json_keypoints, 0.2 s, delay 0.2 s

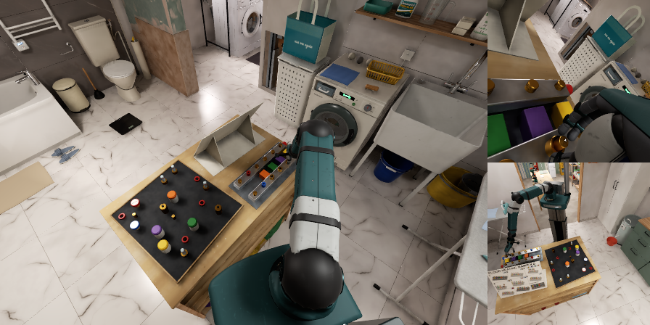R 645 -314 77, 0 0 -100, 87 -49 0, 25, tips 15 28 124, 24 66 125, 6 70 125. Base. Head -18 52. Camera 12 149 1001, 59 -19 -79, -31 -95 0
{"arm": {"points": [645.2, -314.1, 197.0, 625.3, -303.3, 77.0, 664.9, -325.5, 77.0], "thumb": [15.4, 27.7, 124.2], "index": [24.3, 66.2, 124.9], "middle": [6.4, 70.0, 125.1]}, "base": [0.0, 0.0, 0.000], "head": [-0.317, 0.904]}

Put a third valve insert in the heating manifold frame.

{"arm": {"points": [638.1, -269.8, 231.5, 619.2, -260.5, 111.5, 657.7, -279.6, 111.6], "thumb": [15.5, 27.9, 124.3], "index": [24.4, 65.8, 124.9], "middle": [6.4, 66.7, 125.4]}, "base": [0.2, 0.0, 0.001]}
